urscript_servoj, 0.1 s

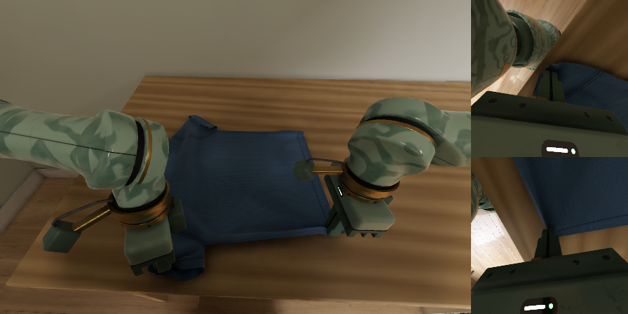R joints 109 49 -95 136 -117 106 -38, 368 -172 831, -13 0 -99, 99 2 -13, 2. L joints 101 39 -86 141 139 -109 73, 293 126 844, -29 0 -96, 87 42 -27, 2. Torso joints 173. Base. Head 3 50. Camera 222 4 1199, 64 3 -77, 5 -100 0
servoj([1.9047, 0.8489, -1.6591, 2.3672, -2.0424, 1.8427, -0.6660]) # right
rq_move(250) # right
servoj([1.7682, 0.6738, -1.5015, 2.4577, 2.4343, -1.9070, 1.2673]) # left
rq_move(250) # left
set_torso([0.173])
set_base([0.000, 0.000, 0.0000])
set_head([0.0510, 0.8718])

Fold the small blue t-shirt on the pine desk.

servoj([1.9327, 0.8341, -1.6450, 2.3071, -1.9820, 1.8755, -0.7330]) # right
rq_move(254) # right
servoj([1.8469, 0.6755, -1.4541, 2.4096, 2.5476, -1.9570, 1.1598]) # left
rq_move(254) # left
set_base([0.000, 0.000, -0.0001])
set_head([0.0480, 0.8698])
